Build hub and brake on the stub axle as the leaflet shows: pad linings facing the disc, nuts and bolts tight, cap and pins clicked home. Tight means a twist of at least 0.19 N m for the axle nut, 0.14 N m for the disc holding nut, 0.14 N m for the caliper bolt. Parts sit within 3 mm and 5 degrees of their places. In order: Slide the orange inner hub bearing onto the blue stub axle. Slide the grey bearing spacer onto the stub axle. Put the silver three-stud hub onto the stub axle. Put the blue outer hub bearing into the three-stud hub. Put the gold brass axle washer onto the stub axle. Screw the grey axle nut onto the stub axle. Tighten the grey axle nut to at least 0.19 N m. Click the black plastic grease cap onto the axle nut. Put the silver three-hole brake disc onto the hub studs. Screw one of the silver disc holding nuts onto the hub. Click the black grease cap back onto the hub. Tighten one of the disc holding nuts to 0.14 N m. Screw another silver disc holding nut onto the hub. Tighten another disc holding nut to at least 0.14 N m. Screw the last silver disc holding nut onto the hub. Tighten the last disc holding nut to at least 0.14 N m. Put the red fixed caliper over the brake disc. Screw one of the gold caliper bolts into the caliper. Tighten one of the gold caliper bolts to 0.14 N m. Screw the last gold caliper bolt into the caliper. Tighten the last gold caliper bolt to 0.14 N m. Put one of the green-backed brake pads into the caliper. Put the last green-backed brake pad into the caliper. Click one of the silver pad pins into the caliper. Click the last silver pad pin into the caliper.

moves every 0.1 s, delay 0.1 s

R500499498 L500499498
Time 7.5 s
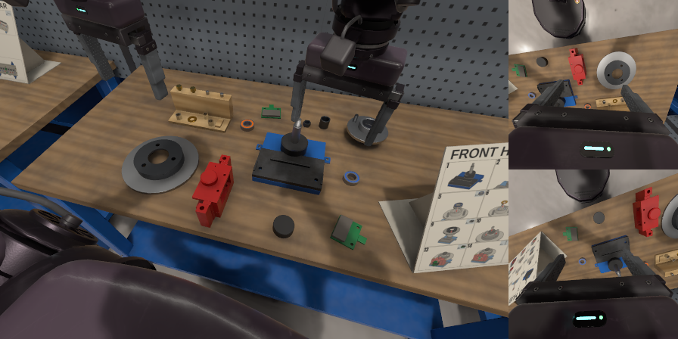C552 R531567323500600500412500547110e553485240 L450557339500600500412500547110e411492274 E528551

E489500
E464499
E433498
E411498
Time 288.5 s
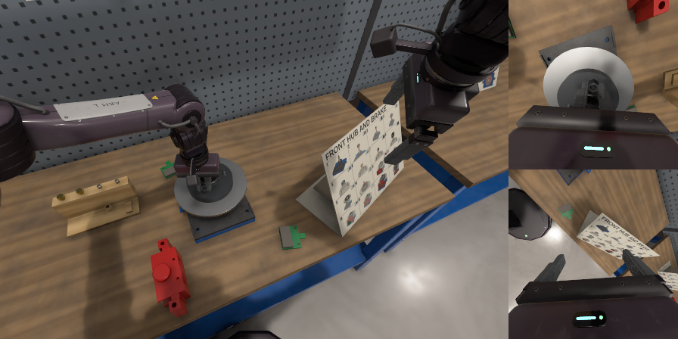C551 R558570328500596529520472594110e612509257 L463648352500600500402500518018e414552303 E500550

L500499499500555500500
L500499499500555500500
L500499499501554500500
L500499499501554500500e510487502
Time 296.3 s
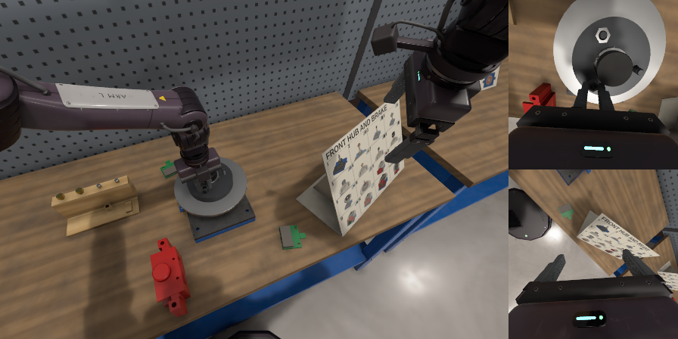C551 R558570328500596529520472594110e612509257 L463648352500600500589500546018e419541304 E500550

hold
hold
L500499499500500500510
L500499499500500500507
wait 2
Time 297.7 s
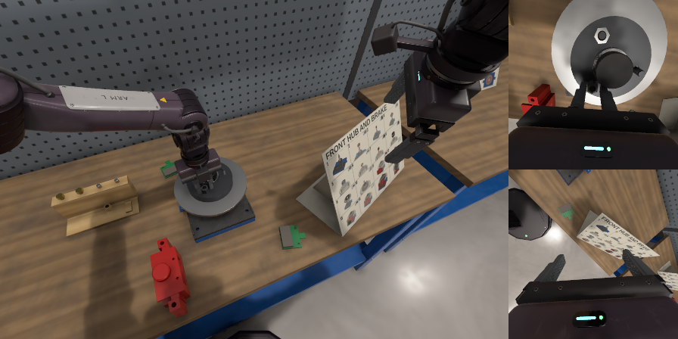C551 R558570328500596529520472594110e612509257 L463649352500600500589500545025e419542304 E500550

L499500497
L499500497501500500475
hold
hold
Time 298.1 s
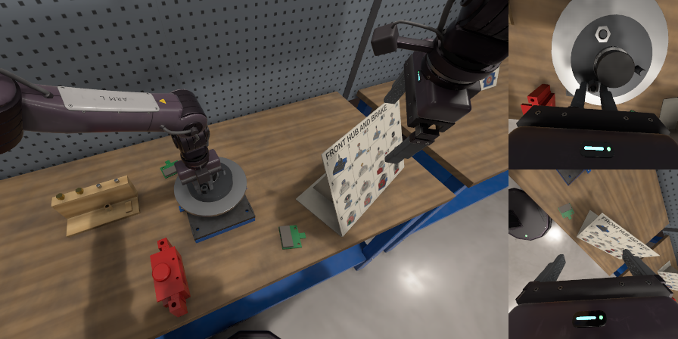C551 R558570328500596529520472594110e612509257 L463649352500600500589500545019e418542304 E500550

hold
L499499499500503500500
L499500499500522500500e501504501
L499500499500542500500
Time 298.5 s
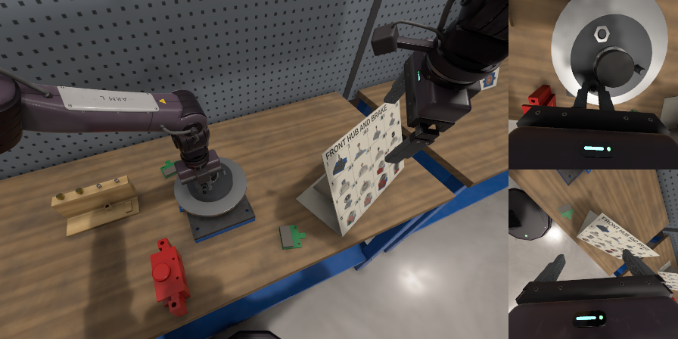C551 R558570328500596529520472594110e612509257 L463649352500600500595500532019e418542304 E500550

L499500499500550500500e503500501
L500500499500551500500e501504501
L500500499500552500500e501504501
L500500499500548500500e501504501
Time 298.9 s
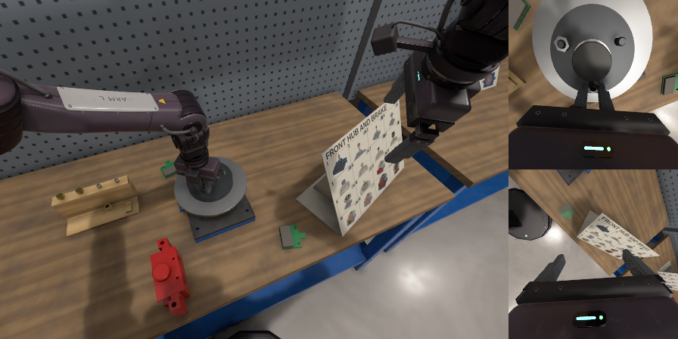C551 R558570328500596529520472594110e612509257 L463649352500600500590500456019e418542304 E500550

L500500499500530500500
hold
hold
L500499499500500500500
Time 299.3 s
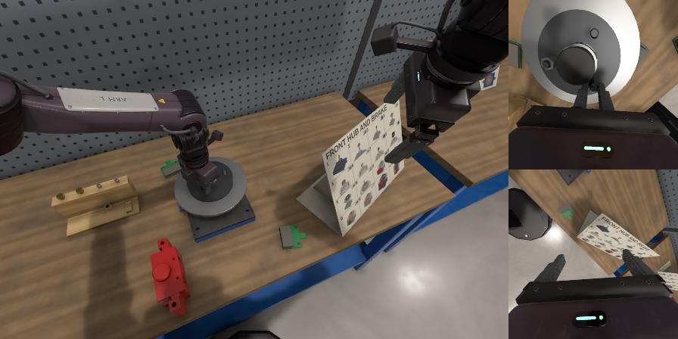C551 R558570328500596529520472594110e612509257 L463649352500600500575500434019e418542304 E500550

L500499499500500500510
L500499499500500500507
hold
hold
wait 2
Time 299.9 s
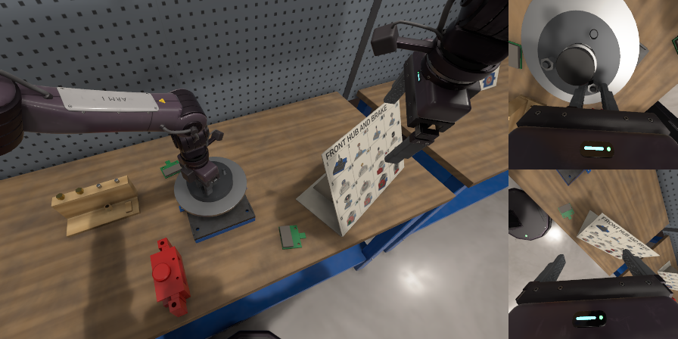C551 R558570328500596529520472594110e612509257 L463649352500600500575500434026e418542304 E500550

L499500498500497500500
L499500498500481500500
L499500499500463500500
L499499499500455500500
